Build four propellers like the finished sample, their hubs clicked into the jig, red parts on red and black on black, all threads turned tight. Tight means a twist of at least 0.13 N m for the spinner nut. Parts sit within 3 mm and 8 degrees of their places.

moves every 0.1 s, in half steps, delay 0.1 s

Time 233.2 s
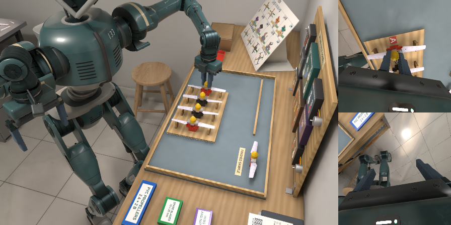C541 R416637388500600500435500424110e347609375 L538690514500600500571500429020e514620585

L500502500500614500500e502506502
L500502500500618500500
L500502500500620500500
L500502500500618502500
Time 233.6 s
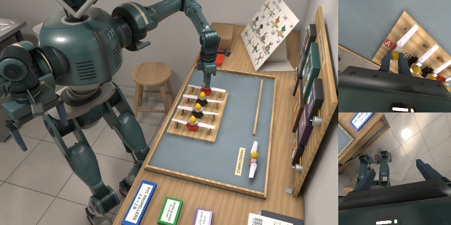C541 R416637388500600500435500424110e347609375 L538690514501600500499500400020e514620585

L500502500500618502500
L498502500500618500500
L498502500500620500500
L500502500500620502500
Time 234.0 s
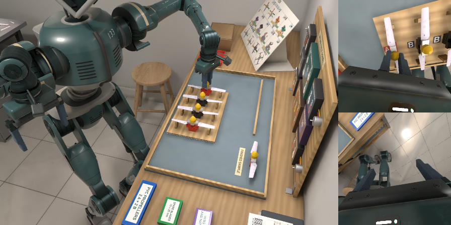C541 R416637388500600500435500424110e347609375 L538690514501600500424501435020e514619585

L500502500500618502500e502506502
L498502500500618502500
L498502500500618500500
L498502500500618502500
